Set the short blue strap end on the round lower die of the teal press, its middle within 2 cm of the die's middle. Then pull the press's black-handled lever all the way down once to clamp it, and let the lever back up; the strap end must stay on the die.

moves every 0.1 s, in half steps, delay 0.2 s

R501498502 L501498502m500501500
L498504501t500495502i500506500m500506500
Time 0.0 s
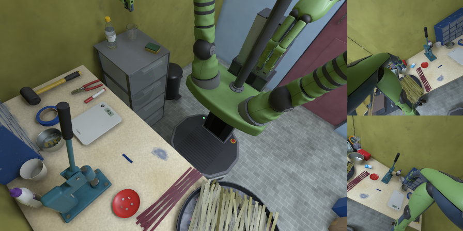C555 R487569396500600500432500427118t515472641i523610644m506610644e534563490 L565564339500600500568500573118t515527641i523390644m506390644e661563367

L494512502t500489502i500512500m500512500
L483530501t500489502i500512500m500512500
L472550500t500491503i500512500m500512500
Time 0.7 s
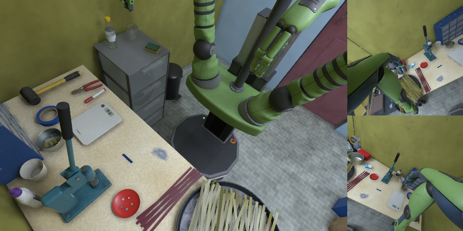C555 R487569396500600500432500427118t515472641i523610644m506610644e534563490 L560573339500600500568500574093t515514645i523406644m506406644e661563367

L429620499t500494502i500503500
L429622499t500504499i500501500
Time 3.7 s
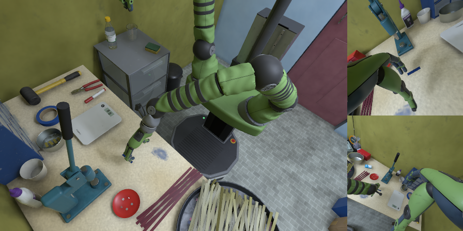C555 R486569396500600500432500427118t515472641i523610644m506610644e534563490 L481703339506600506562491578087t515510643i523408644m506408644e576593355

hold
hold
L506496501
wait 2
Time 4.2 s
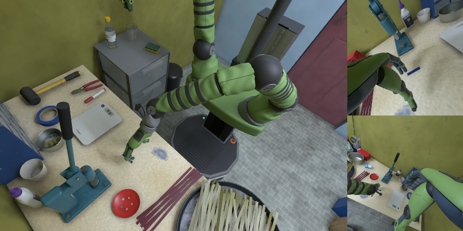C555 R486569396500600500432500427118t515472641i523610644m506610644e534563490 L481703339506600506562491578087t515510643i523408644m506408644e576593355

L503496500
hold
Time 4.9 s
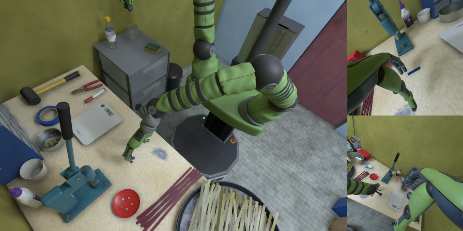C555 R486569396500600500432500427118t515472641i523610644m506610644e534563490 L481703339506600506562492578087t515510643i523408644m506408644e576592355

L477544506
L477548506
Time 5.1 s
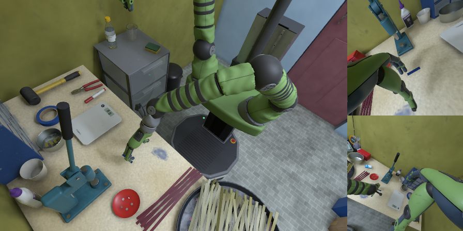C555 R486569396500600500432500427118t515472641i523610644m506610644e534563490 L480705339506600506562491578087t515510643i523408644m506408644e574594355

L483542504501502502500
L491534502
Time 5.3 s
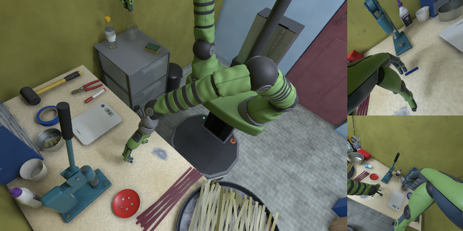C555 R486569396500600500432500427118t515472641i523610644m506610644e534563490 L478708339506600507562491578087t515510643i523408644m506408644e571597356

L498522501
L501514502500500500500
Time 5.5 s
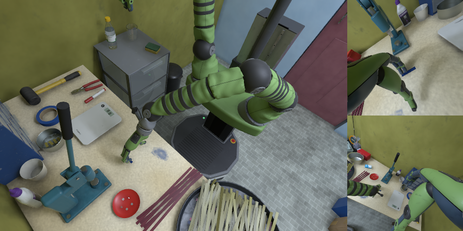C555 R486569396500600500432500427118t515472641i523610644m506610644e534563490 L477712340506600507563491577087t515510643i523408644m506408644e569599356

hold
hold
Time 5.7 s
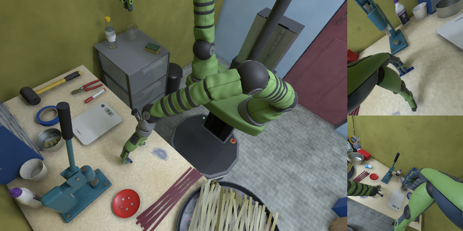C555 R486569396500600500432500427118t515472641i523610644m506610644e534563490 L476713340505600507563492577086t515510643i523409644m506409643e569600356

hold
L504506502m501498501
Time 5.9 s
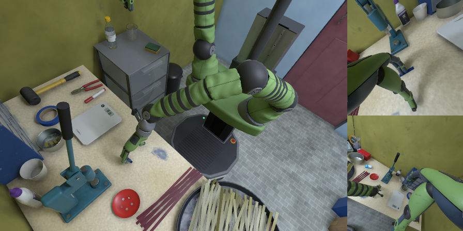C555 R486569396500600500432500427118t515472641i523610644m506610644e534563490 L476714340505600506563492577086t515510643i523409643m506409643e569600357

L507504502502504499500
L512504505503510497500i501498501
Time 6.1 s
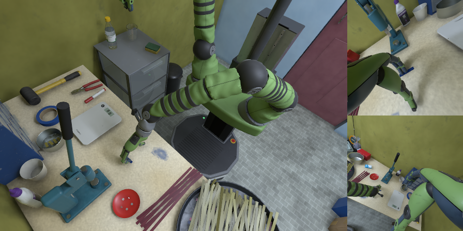C555 R486569396500600500432500427118t515472641i523610644m506610644e534563490 L476714340505600506563493577086t515510643i523409643m506409643e568600357

L520502509503518497500e516494479
L528502515503526497500m500498501e524486475
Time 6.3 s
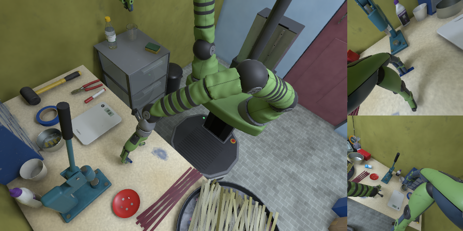C555 R486569396500600500432500427118t515472641i523610644m506610644e534563490 L476713340505600505564493576087t515510643i523408644m506408644e569599357

L537504519502536499500i501500500e529482473
R506498501 L542504519502542499500e534478472
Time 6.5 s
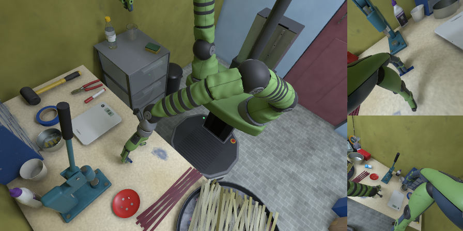C555 R486569396500600500432500427118t515472641i523610644m506610644e534563490 L478713340505600505569492572089t515510643i523406644m507407644e571598355

L545504520502546499500i500502500m500501500
L545504520503548497500m500502500
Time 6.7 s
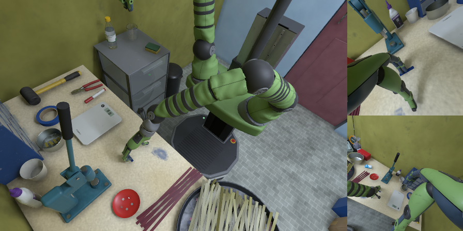C555 R486569396500600500432500427118t515472641i523610644m506610644e534563490 L480713342506600504576493564089t515510643i524407644m506406644e573596354

L545504520503548497500
L544502518503548497500i500502500m500502500
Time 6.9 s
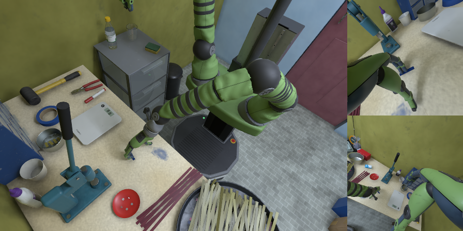C555 R486569396500600500432500427118t515472641i523610644m506610644e534563490 L484713343506600504584493554088t515510643i524407644m506406644e576594352

L543502517502548499500m500502500
L541504515502548499500
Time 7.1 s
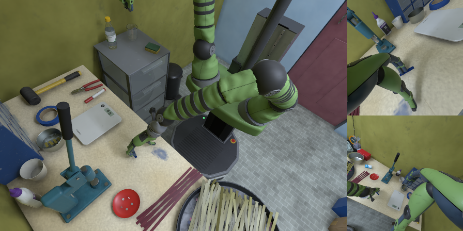C555 R486569396500600500432500427118t515472641i523610644m506610644e534563490 L487713345507600503590492542088t515510643i523407644m506407644e579593349

L540504516500550497500
L538504518500550497500
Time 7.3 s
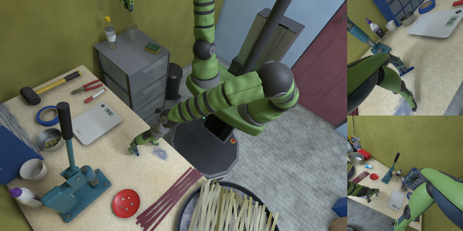C555 R486569396500600500432500427118t515472641i523610644m506610644e534563490 L490713346507600502595492529087t515510643i523408644m506408644e582592346

L538504518500550497500
L537504516503548497500
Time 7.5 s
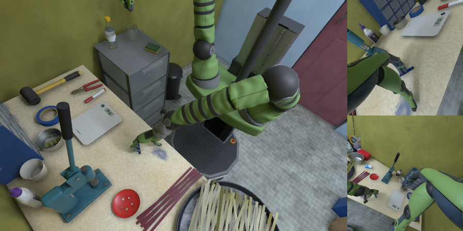C555 R486569396500600500432500427118t515472641i523610644m506610644e534563490 L493713347508600501598492516087t515510643i523408644m506409644e585592341

L535504517503548497500
L534504516503548497500
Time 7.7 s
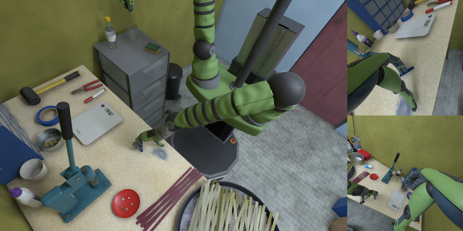C555 R486569396500600500432500427118t515472641i523610644m506610644e534563490 L495713348508600499600492503087t515510643i523408644m506409644e588594336

L533504517500548497500
L531504516500550497500i500501500
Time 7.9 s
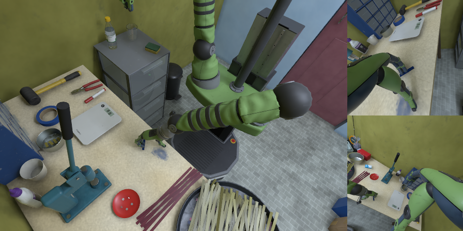C555 R486569396500600500432500427118t515472641i523610644m506610644e534563490 L497713349508600499599492489087t515510643i523408644m506409644e592597329

L530504517500550497500
L527504517500550497500
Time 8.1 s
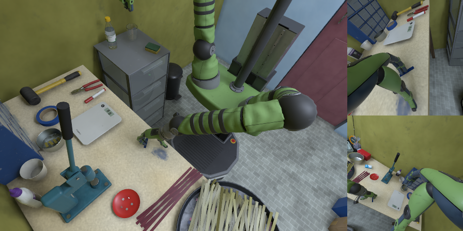C555 R486569396500600500432500427118t515472641i523610644m506610644e534563490 L499713350508600497597492476087t515510643i523408644m506409644e595601323

L527504517500548497500
L525504518500548497500m500499501
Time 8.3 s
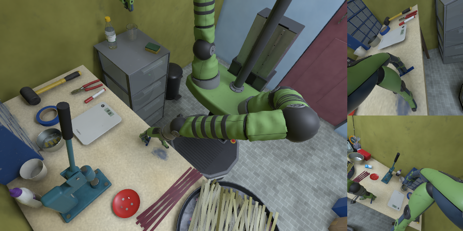C555 R486569396500600500432500427118t515472641i523610644m506610644e534563490 L501713351507600496593492463086t515510643i523409644m506409643e598606317

L524504519500548497500
L523502518500548497500e511576454
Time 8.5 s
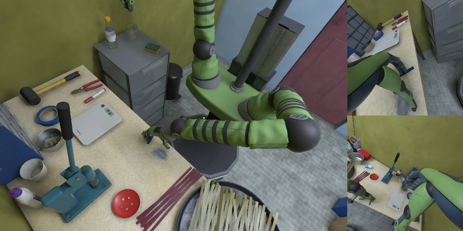C555 R486569396500600500432500427118t515472641i523610644m506610644e534563490 L503713353507600495587492452086t515510643i523409644m506409643e600611312

L520502517500544497500m500499501e506568464
L516504516500536497500e499556474
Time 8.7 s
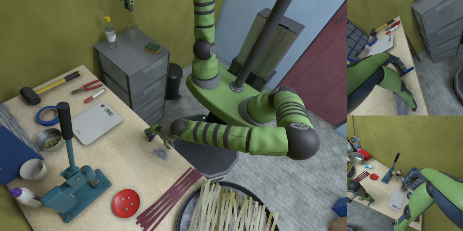C555 R486569396500600500432500427118t515472641i523610644m506610644e534563490 L504713354506600494580492440086t515510643i523409644m506409644e601617309

L513502513500528497500e498534486
Li500499500m500498500e496522493
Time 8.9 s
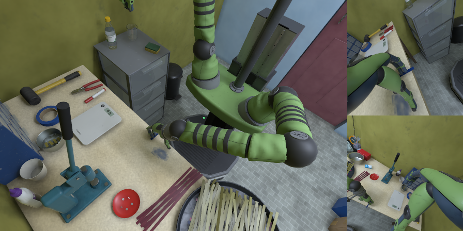C555 R486569396500600500432500427118t515472641i523610644m506610644e534563490 L505713355505600494573492432086t515510643i523409644m506409644e601622306

L507500505
L504494502
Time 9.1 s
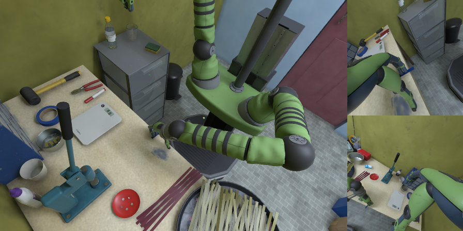C555 R486569396500600500432500427118t515472641i523610644m506610644e534563490 L506713356505600494569492428086t515510643i523409644m506409644e601624305

L504486502
L503474500
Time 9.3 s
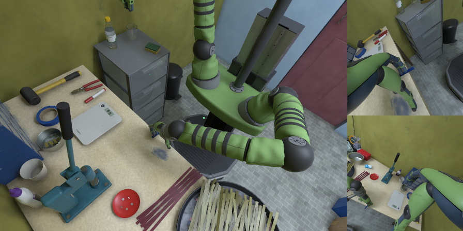C555 R486569396500600500432500427118t515472641i523610644m506610644e534563490 L506713356505600494568492427087t515510643i523409644m506408644e601624305

L503468500
L503474500m500501500
